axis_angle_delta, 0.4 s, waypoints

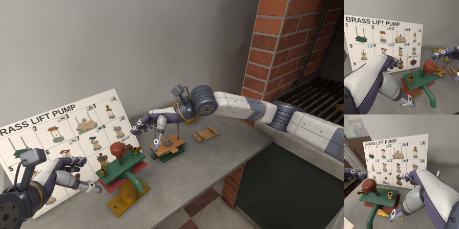R 584 85 202, -8 74 -67, 99 12 0, 96, tips 15 -11 123, 21 105 124, 4 106 125, -13 106 122, -28 104 102. L 549 270 202, 5 -75 -67, -100 -6 0, 96, tips 15 11 123, 21 -105 124, 4 -106 125, -13 -107 122, -28 -101 104. Base. Camera 156 277 592, 68 -48 -55, -59 -81 -3

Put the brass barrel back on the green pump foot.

right position: 0.8 -0.6 -6.0; rotation: 0.99 0.11 -0.12 10.2; gripper: 7.9; thumb: 0.0 1.3 0.2; index: 0.0 -1.0 0.1; middle: 0.0 -1.0 0.0; ring: 0.0 -1.2 0.0; little: 0.0 -0.9 0.5
left position: 0.0 0.0 -4.0; rotation: -0.99 -0.09 0.11 17.2; gripper: 7.6; thumb: 0.0 -1.4 0.1; index: 0.0 1.3 0.1; middle: 0.0 1.2 0.0; ring: 0.0 1.5 -0.1; little: 0.0 0.9 0.4
base: 0.0 0.0 0.0
